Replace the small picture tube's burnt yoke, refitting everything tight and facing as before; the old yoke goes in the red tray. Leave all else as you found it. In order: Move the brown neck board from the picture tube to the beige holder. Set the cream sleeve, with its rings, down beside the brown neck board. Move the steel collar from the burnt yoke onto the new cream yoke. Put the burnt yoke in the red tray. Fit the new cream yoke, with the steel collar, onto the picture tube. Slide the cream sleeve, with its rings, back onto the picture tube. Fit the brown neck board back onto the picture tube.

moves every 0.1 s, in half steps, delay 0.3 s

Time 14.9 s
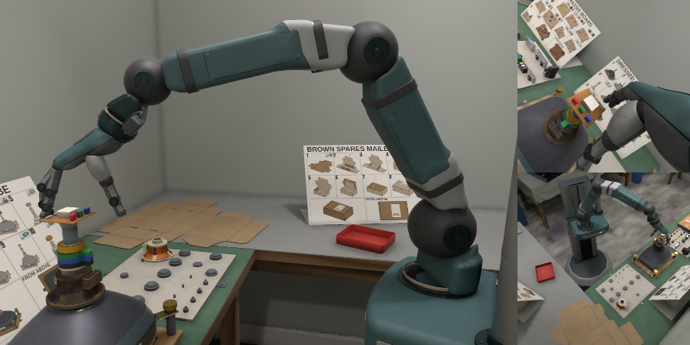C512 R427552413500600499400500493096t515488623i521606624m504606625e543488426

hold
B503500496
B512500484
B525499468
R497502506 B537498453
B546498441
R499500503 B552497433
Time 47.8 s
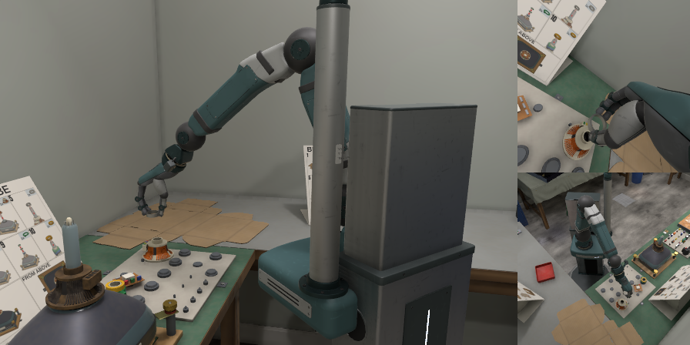C512 R428587521498600500409498541029t515524625i524568625m507567625e523484483

R501512506500500500500
R502502504500500500500
Rt502511497m499496499
R500502500
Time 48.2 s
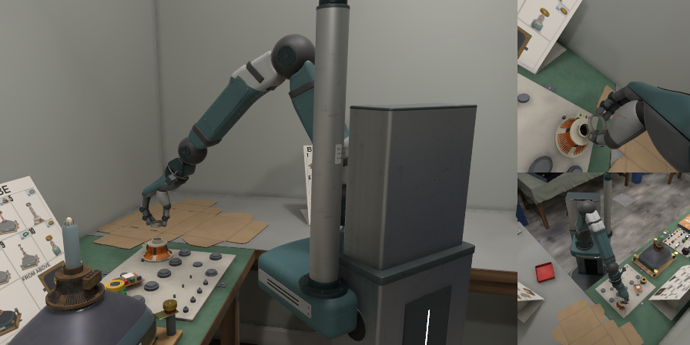C512 R428594525498600501410498543029t515524625i524568625m507567625e519486486

R499516498
R496532497
R497540499
R499538498
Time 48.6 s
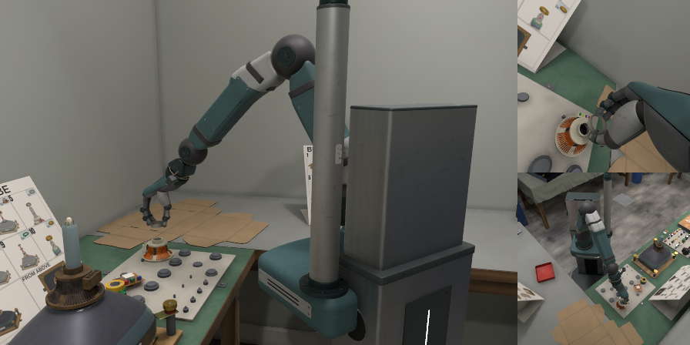C512 R428595525498600501410498543029t515524624i524568626m506568625e518486486

R500530500
R500524500
R500520500
R502518499
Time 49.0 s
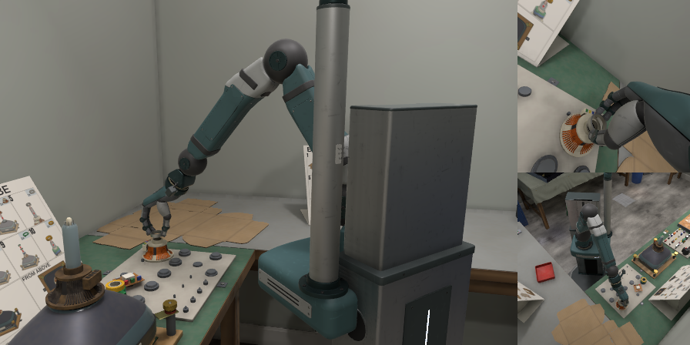C512 R428603524498600501410498543029t516524624i524568626m506568625e513489488

R500514500
hold
hold
R500502500t500506499i499497499m500497499
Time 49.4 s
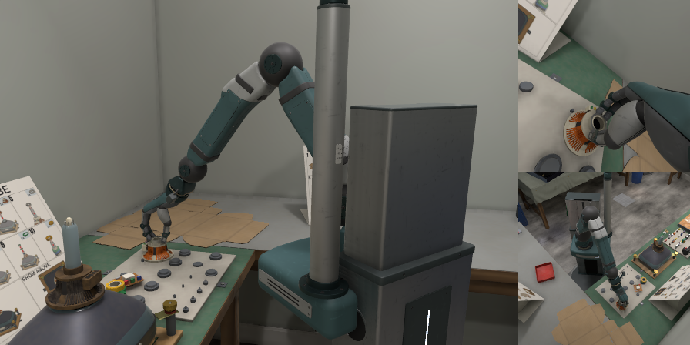C512 R428606524498600501410498543029t516524624i524568626m506568625e511490489

R500500500t500501500i500499500m500499500
Rt500498500i500502500m500502500
R500496500t500496500i500504500m500504500
R501480502t500491500i500511500m500511500
R502458499t500481500i500519500m500519500
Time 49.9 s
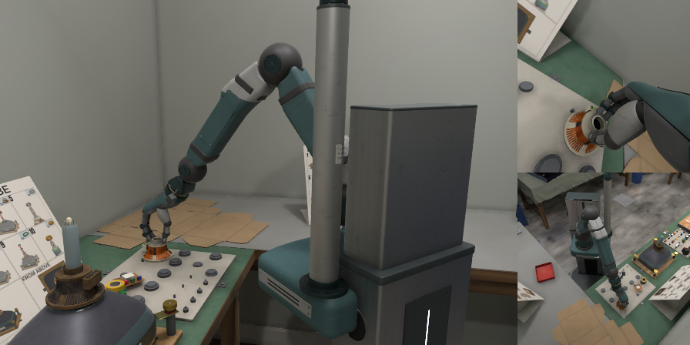C512 R428606524498600501410498543031t515523624i525569626m506568625e511490489

R501438488502494499500t500485500i500515500
R499430473504488498500t500491500
R499434451506480499500
R499444430508474498500i499500500
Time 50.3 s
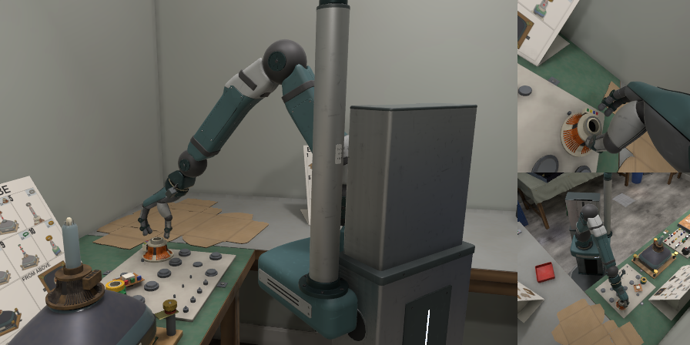C512 R428598524498600501409498542064t515507624i525587626m506586625e516487487

R497452415510468497500
R496456409512464496500
R497456406512462496500
R498454403512462498500
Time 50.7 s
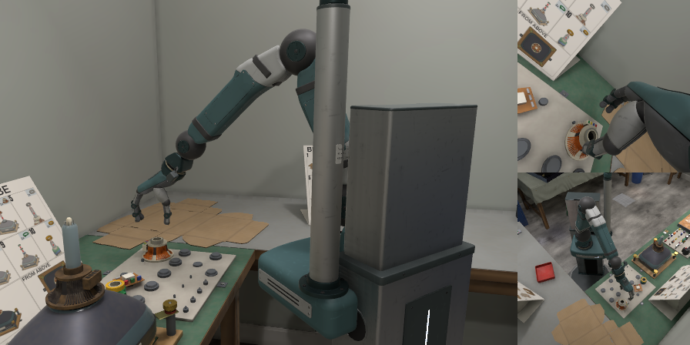C512 R428586511499600507403497525068t515505624i524588626m506588625e525483480

R498454403512464501500
R498456403512464501500
R498456403512464501500
R498456403512462501500
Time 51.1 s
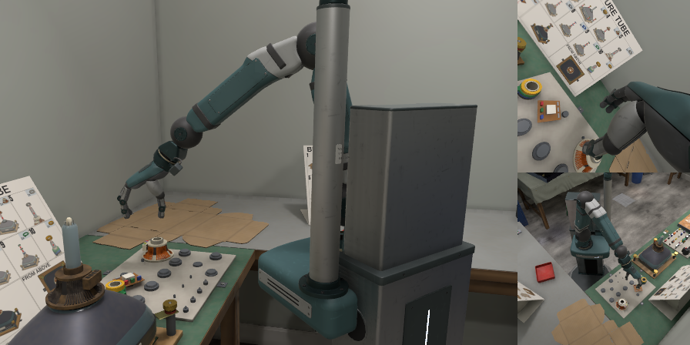C512 R427577493497599516400497499068t515505624i524588626m506589625e532481474

R499456401513462502500
R499456401511462503500
R501454400511464503500
R501454400510464506500
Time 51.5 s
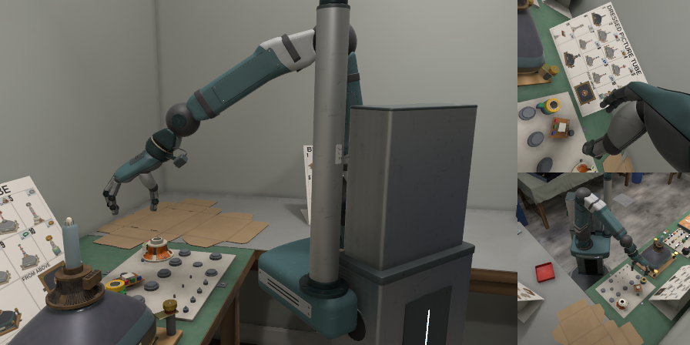C512 R427568475491597524404498472068t515505624i524588626m506589625e538480472

R500452398510464506500
R501452397510464506500
R502452394511462508500
R502452394509462509500
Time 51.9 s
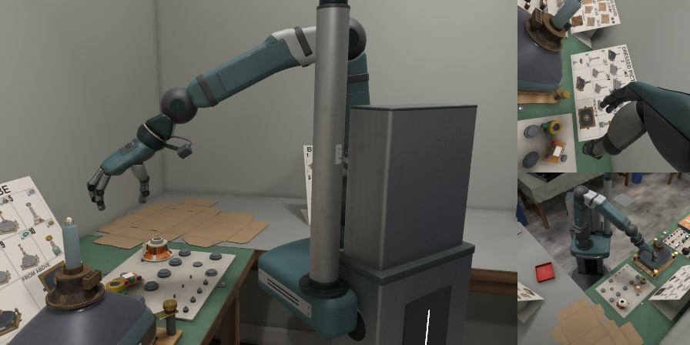C512 R426558456481594528414498448068t515505624i524588626m506589625e542479470

R502454390507464510500
R501462388506466508500
R501470384504468507500
R501480384503472505500
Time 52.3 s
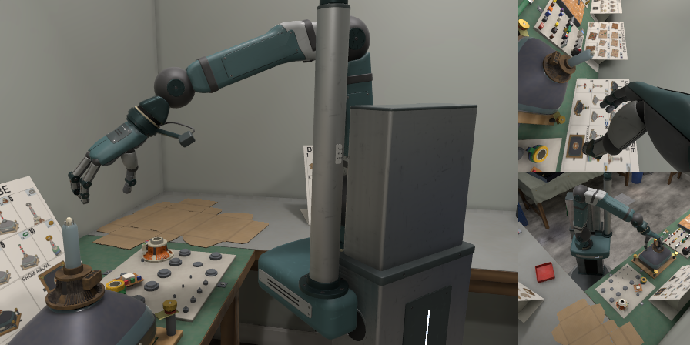C512 R426548436468590529431498428068t515505624i524588626m506589625e543479469

R501492393501478502500
R501506409498482501500
R502528431498488501500
R503548455498492501500
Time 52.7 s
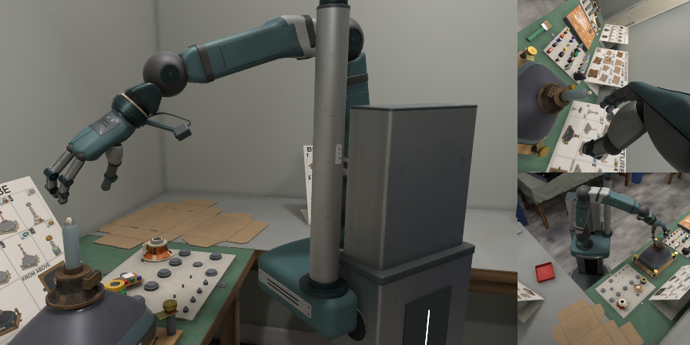C512 R426544414460588524446499416068t515505624i524588626m506589625e538480465

R503572476
R501584490
R501592497
R502588499
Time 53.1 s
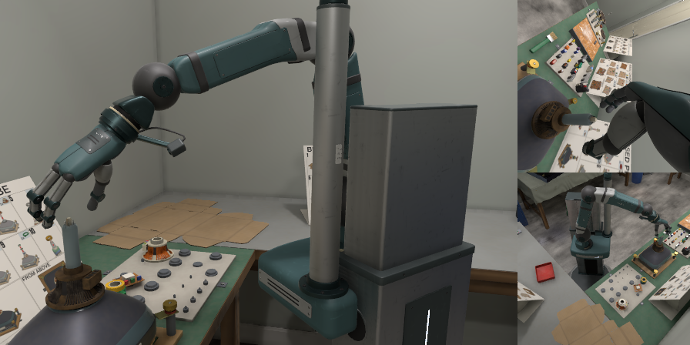C512 R426553404458588521452498413068t515505624i524588626m506589625e533481462

R502572499
R502554499
R502536499
R502524499
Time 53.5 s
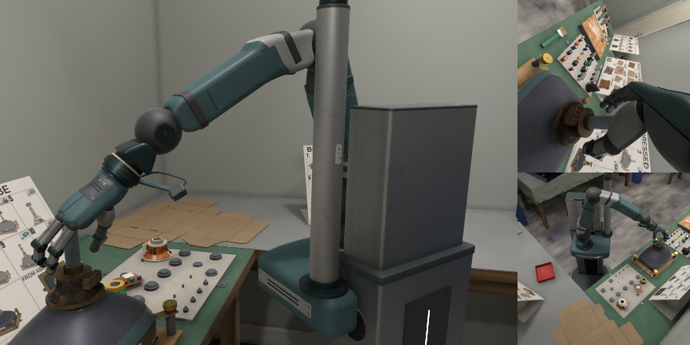C512 R426570404458588521452498413068t515505624i524588626m506589625e527483458

R500512500
hold
hold
hold
